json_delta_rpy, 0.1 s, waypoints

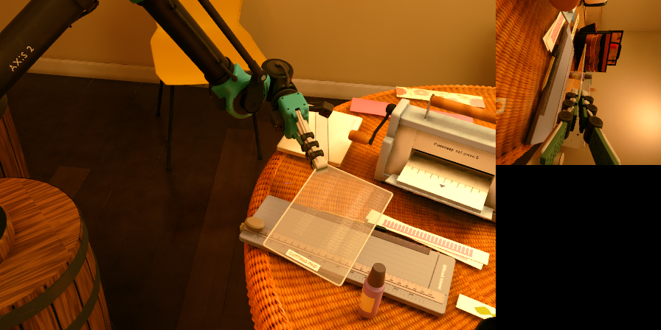R 503 561 91, 92 -35 -18, 10 -23 97, 2. Camera 999 -34 668, -60 51 -61, 62 78 3

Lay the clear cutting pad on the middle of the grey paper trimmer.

{"arm": {"position": {"x": 11.0, "y": 4.4, "z": -22.6}, "rotation": {"roll": 0.5, "pitch": 0.2, "yaw": -0.5}, "grip": 0.00}}
